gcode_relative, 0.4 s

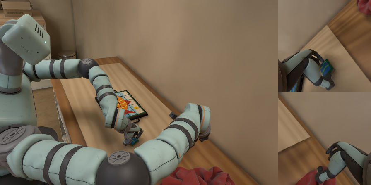R 653 -360 125, 0 1 -100, 100 10 1, 29, tips 13 11 91, 13 68 91, 5 37 62. L 494 -171 18, -1 0 -100, -97 -26 1, 26, tips 13 -12 91, 14 -65 92, 6 -36 62. Base. Camera 190 -632 627, 47 70 -54, 86 -50 10

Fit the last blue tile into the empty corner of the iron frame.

T1 G91 G1 X0.0 Y0.0 Z0.0 A0.0 B0.0 C0.0 S30.0
T2 G91 G1 X0.0 Y-0.1 Z0.5 A0.0 B0.0 C0.0 S10.1
T2 M100 (thumb) -0.3 -3.3 -1.2
T2 M100 (index) 0.5 4.3 -1.1
T2 M100 (middle) 0.0 0.0 -3.1
